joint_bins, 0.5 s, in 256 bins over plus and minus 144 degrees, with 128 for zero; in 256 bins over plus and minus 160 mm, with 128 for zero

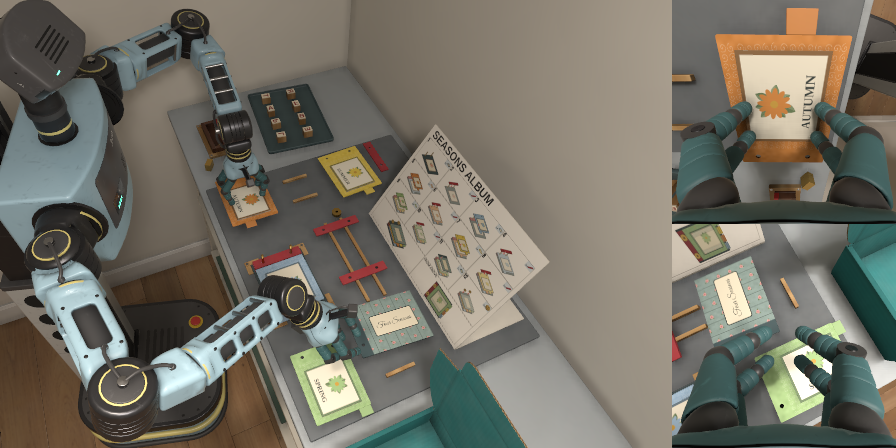R joints 94 71 -106 113 -126 59 -25, 551 -327 110, 56 -10 -82, -17 -98 0, 23, tips 19 -20 131, 19 19 131, -19 19 131, -19 -19 131. L joints 85 51 -101 127 -101 80 -88, 359 147 61, 0 0 -100, -97 -26 0, 64, tips 19 39 131, 19 -41 131, -19 -41 131, -19 39 131. Torso joints 670. Base. Camera 416 -797 1132, 12 60 -79, 99 -15 4

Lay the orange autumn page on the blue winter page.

128 128 128 128 128 128 128 54 128 128 128 128 128 128 128 128 128 128 128 128 129 124 129 126 130 129 130 113 128 128 128 128 128 128 128 128 128 128 128 128 128 128 128 128
